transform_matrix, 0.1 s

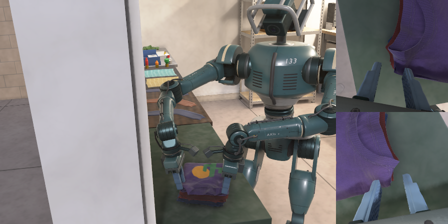R 563 -207 892, -11 15 -98, 96 28 -6, 34. L 517 -55 890, -1 -19 -98, -95 -30 7, 34. Base. Camera 1510 323 1555, -81 -48 -34, -50 87 -5
right matrix: -0.270 0.957 -0.110 0.563 0.947 0.284 0.149 -0.207 0.174 -0.064 -0.983 0.892; gripper: 0.034
left matrix: 0.308 -0.951 -0.008 0.517 -0.934 -0.301 -0.191 -0.055 0.179 0.066 -0.982 0.890; gripper: 0.034
base: 0.000 0.000 0.000

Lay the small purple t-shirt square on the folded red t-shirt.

right matrix: -0.273 0.957 -0.097 0.558 0.947 0.285 0.150 -0.208 0.171 -0.051 -0.984 0.918
left matrix: 0.308 -0.951 -0.002 0.513 -0.935 -0.302 -0.185 -0.057 0.175 0.059 -0.983 0.917
